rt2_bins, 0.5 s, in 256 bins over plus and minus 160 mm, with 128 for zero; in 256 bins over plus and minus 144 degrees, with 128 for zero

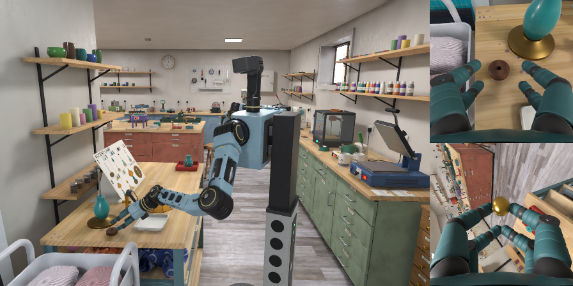R 455 -613 1147, 58 -57 -58, -34 47 -81, 19, tips 19 -18 131, 19 17 130, -19 6 127, -19 -6 127. L 492 399 864, 78 22 -58, 27 -96 1, 57, tips 18 37 131, 19 -37 131, -19 -36 131, -19 36 131. Base. Camera -336 1215 1441, 42 -88 -21, -90 -43 1

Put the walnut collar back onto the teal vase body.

0 128 128 128 128 128 128 245 128 128 128 128 128 128 128 128 128 128 128 128 129 129 126 128 128 128 123 128 128 128 128 128 128 128 128 128 128 128 128 128 128 128
